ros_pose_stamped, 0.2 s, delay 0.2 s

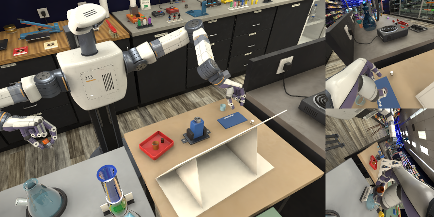R 421 -280 174, 45 22 -87, -6 98 21, 23, tips 15 28 124, 23 66 124, 6 66 125, -10 43 56, -22 42 51. L 546 503 93, 46 -2 -89, -9 -100 -2, 20, tips 15 -22 124, 15 -71 125, 7 -43 74, -10 -40 66, -21 -39 60. Base. Camera 1081 -159 743, -68 35 -64, 49 87 -4
right_pose: {position: {x: 0.4210, y: -0.2802, z: 0.1742}, orientation: {x: -0.006, y: 0.966, z: 0.111, w: 0.234}}
right_gripper: {position: 0.0232}
right_thumb: {thumb_x: 0.0150, thumb_y: 0.0278, thumb_z: 0.1240}
right_index: {index_x: 0.0229, index_y: 0.0656, index_z: 0.1244}
right_middle: {middle_x: 0.0061, middle_y: 0.0664, middle_z: 0.1250}
right_ring: {ring_x: -0.0104, ring_y: 0.0426, ring_z: 0.0557}
right_little: {little_x: -0.0219, little_y: 0.0419, little_z: 0.0508}
left_pose: {position: {x: 0.5461, y: 0.5029, z: 0.0931}, orientation: {x: -0.971, y: 0.044, z: -0.236, w: 0.001}}
left_gripper: {position: 0.0198}
left_thumb: {thumb_x: 0.0148, thumb_y: -0.0225, thumb_z: 0.1244}
left_index: {index_x: 0.0154, index_y: -0.0713, index_z: 0.1255}
left_middle: {middle_x: 0.0067, middle_y: -0.0433, middle_z: 0.0739}
left_ring: {ring_x: -0.0097, ring_y: -0.0399, ring_z: 0.0662}
left_little: {little_x: -0.0211, little_y: -0.0387, little_z: 0.0598}
base: {forward: 0.0000, left: 0.0000, turn_left: 0.000}

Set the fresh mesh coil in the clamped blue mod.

right_pose: {position: {x: 0.4210, y: -0.2802, z: 0.1744}, orientation: {x: -0.006, y: 0.966, z: 0.111, w: 0.234}}
right_gripper: {position: 0.0083}
right_thumb: {thumb_x: 0.0170, thumb_y: 0.0378, thumb_z: 0.1220}
right_index: {index_x: 0.0224, index_y: 0.0619, index_z: 0.1238}
right_middle: {middle_x: 0.0060, middle_y: 0.0602, middle_z: 0.1231}
right_ring: {ring_x: -0.0101, ring_y: 0.0425, ring_z: 0.0557}
right_little: {little_x: -0.0215, little_y: 0.0419, little_z: 0.0507}
left_pose: {position: {x: 0.5848, y: 0.5486, z: 0.0622}, orientation: {x: -0.963, y: -0.049, z: -0.266, w: 0.010}}
left_gripper: {position: 0.0195}
left_thumb: {thumb_x: 0.0149, thumb_y: -0.0218, thumb_z: 0.1243}
left_index: {index_x: 0.0153, index_y: -0.0715, index_z: 0.1254}
left_middle: {middle_x: 0.0067, middle_y: -0.0436, middle_z: 0.0735}
left_ring: {ring_x: -0.0098, ring_y: -0.0399, ring_z: 0.0659}
left_little: {little_x: -0.0214, little_y: -0.0392, little_z: 0.0596}
